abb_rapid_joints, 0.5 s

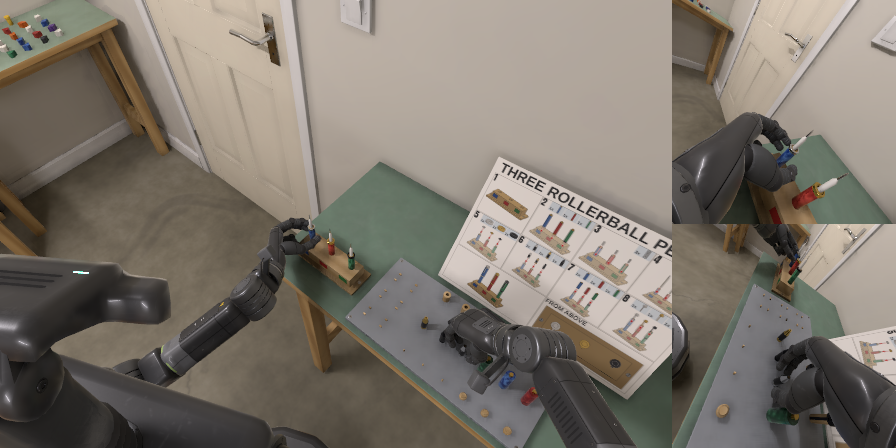R joints 53 88 -68 111 104 -40 -37, 390 -368 24, 0 0 -100, 67 74 0, 25, tips 15 27 124, 24 67 125, 6 66 125, -10 40 66, -22 39 59. L joints 20 6 -39 103 -37 -54 129, 562 7 59, 72 -61 -32, -65 -76 0, 30, tips 15 -24 124, 23 -69 125, 6 -69 125, -10 -40 66, -21 -39 60. Torso joints 244. Base. Camera 17 -259 868, 57 21 -79, 29 -96 -5
T_ROB_R: MoveAbsJ [53.2,88.1,-68.1,110.7,104.0,-40.1,-37.4], vmax, fine, tool0;
T_ROB_R: g_MoveTo 25.3;
T_ROB_R: Set_thumb [15.0,26.5,124.2];
T_ROB_R: Set_index [23.8,67.2,125.2];
T_ROB_R: Set_middle [6.1,66.5,124.9];
T_ROB_R: Set_ring [-9.9,40.0,66.0];
T_ROB_R: Set_little [-21.6,38.6,59.2];
T_ROB_L: MoveAbsJ [20.0,6.3,-39.4,103.2,-37.1,-53.5,128.9], vmax, fine, tool0;
T_ROB_L: g_MoveTo 29.9;
T_ROB_L: Set_thumb [15.0,-24.5,123.9];
T_ROB_L: Set_index [23.3,-69.4,125.1];
T_ROB_L: Set_middle [5.8,-69.4,124.8];
T_ROB_L: Set_ring [-9.9,-40.1,66.4];
T_ROB_L: Set_little [-21.0,-39.3,59.9];
Set_torso [243.8];
Set_base [0.0,0.0,0.0];

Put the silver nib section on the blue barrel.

T_ROB_R: g_MoveTo 15.9;
T_ROB_R: Set_thumb [15.0,31.5,124.2];
T_ROB_R: Set_index [23.8,62.2,125.2];
T_ROB_R: Set_middle [6.1,62.5,124.9];
T_ROB_R: Set_ring [-10.0,39.4,65.9];
T_ROB_R: Set_little [-21.4,38.6,59.2];
T_ROB_L: MoveAbsJ [20.8,7.1,-40.8,102.9,-37.8,-54.3,131.6], vmax, fine, tool0;
T_ROB_L: g_MoveTo 22.0;
T_ROB_L: Set_thumb [15.0,-28.5,123.9];
T_ROB_L: Set_index [23.3,-65.4,125.1];
T_ROB_L: Set_middle [5.8,-65.4,124.8];
T_ROB_L: Set_ring [-9.9,-40.2,66.5];
T_ROB_L: Set_little [-21.6,-39.3,60.1];
Set_base [-0.1,-0.1,0.0];
